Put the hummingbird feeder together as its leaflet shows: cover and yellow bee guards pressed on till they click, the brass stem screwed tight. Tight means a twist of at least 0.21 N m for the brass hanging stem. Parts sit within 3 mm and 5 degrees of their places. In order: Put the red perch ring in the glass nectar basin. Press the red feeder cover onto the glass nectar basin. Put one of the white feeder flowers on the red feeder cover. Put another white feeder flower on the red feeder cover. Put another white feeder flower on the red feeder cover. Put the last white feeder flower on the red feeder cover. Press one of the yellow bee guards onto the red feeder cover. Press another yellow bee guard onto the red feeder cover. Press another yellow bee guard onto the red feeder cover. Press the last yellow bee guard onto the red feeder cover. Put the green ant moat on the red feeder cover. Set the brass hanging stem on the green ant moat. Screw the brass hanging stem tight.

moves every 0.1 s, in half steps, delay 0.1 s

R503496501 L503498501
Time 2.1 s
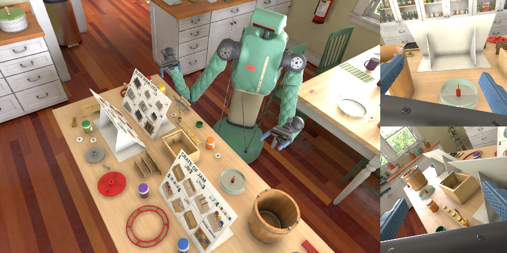C547 R479745599512509401406533492110e516856668 L615753463422510439445533576110e692848563

R503494501 L503494501
R504490502e502494499 L504488502e497492499
R502482503e504484500 L502482503e498484501
R502472503e504476500 L502474503e498476501
R504466502e502470499 L503466501e498468501
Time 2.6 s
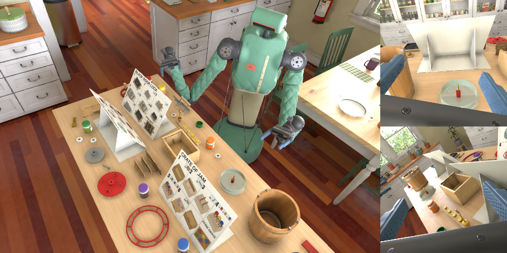C547 R479741599512509401406533492110e516853668 L615750463422510439445533576110e691845563

R503460501e502464499 L503458501e499462498
R503452501e498458497 L503454501e498458497
R502446503e491454497 L504448502e496454493
R502444503e489452498 L504446502e496454493
R503452501e499458498 L502454503e498458497
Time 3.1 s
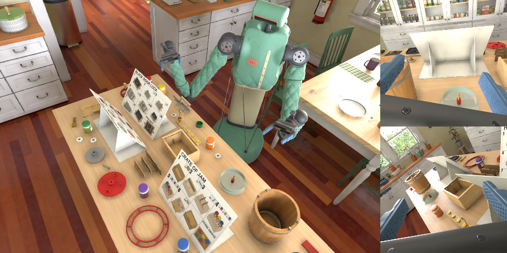C547 R479729599512509401406533492110e514841668 L615737463422510439445533576110e691834562

R503458501e503460498 L501458502e498458501
R504458502e506460498 L503458501e498458501
R504452502e501458497 L503454501e496456498
R503452501e501458497 L504454502e497456499
R501456502e502460499 L504456502e497458499
